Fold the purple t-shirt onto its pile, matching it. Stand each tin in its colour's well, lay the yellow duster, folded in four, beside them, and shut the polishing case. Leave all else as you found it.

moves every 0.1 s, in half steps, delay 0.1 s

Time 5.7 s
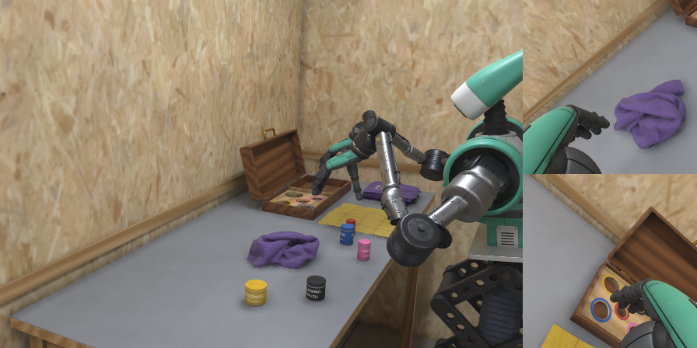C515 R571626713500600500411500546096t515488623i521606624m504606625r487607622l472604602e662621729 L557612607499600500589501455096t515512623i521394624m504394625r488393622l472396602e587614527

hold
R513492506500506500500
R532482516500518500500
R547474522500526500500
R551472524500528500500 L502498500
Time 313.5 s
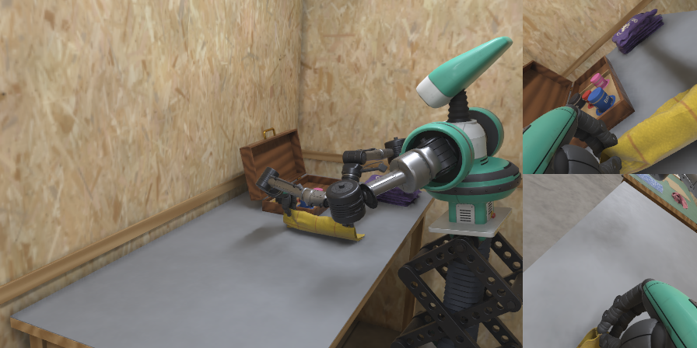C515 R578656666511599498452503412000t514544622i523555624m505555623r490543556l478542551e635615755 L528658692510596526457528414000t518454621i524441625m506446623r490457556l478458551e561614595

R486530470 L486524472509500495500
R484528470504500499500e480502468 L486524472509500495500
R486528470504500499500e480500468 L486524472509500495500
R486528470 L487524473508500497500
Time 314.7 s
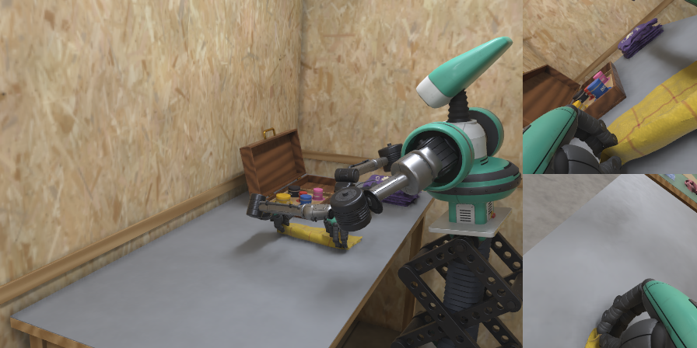C515 R571669653513599503452509413000t515544622i523554624m505555623r490543556l478542551e627618740 L522668681516591538459541419000t518454621i524441625m506446623r490457556l478458551e564619592

R500500500
Rt505527486
Rt504523488i498491495m501489494 Lt501481490i497515494m500509495r500500501
Rt502509496i499498499m502497498r500500503l500500502 Lt499494497i499508497m500502499r500501504l500501501
Rt500491501i500507501m502505501r500498508l501497505 Lt498510503i500499500m500494502r500502509l500501504
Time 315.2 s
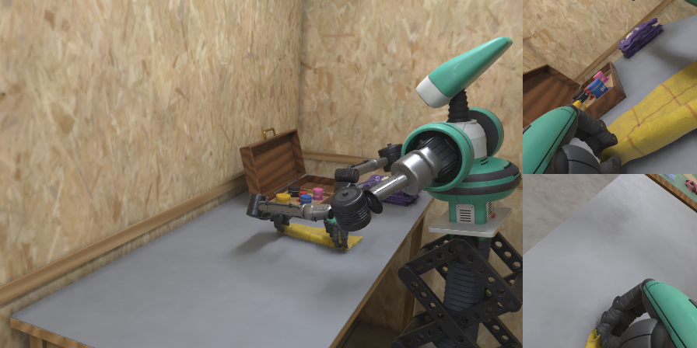C515 R571669653513599503452509413000t515545622i523553624m504555624r490543556l478542551e627618740 L522668681516591538459541419000t518454621i524441625m506446623r490457556l478458551e564619592

Rt500485503i500509502m502508502r500499506l501498504 Lt497516503i500496500m500491502r500501506l501502505
Rt499483503i500509501m501509502r500499503l501498506 Lt496517503m500490502
Rt500490502i500505501m500505501r500500502 Lt498510501m500494501r500500502l500501502
Rt500497500i500501500m500501500 Lt499503501m500498501l500500502
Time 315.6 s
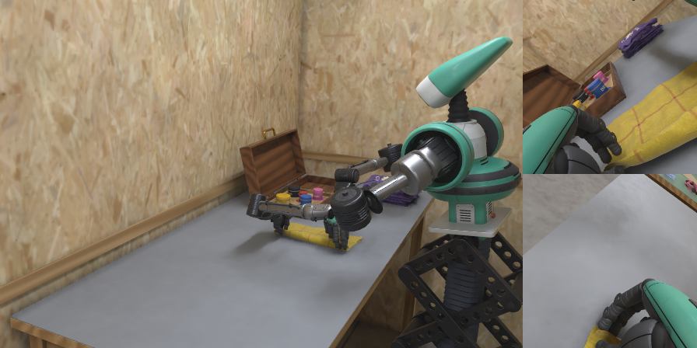C515 R571669653513599503452509413014t515533624i523562626m506562625r490541563l479539556e627618740 L522668681516591538459541419014t516467624i524438625m506438625r490459563l479460556e564619592

Rr500500502
Rr500500502l500500501 Lm500501500r500501502l500500502
hold
R499500496r500499501 L498500496l500500501
R497500490 L494500487l501500501
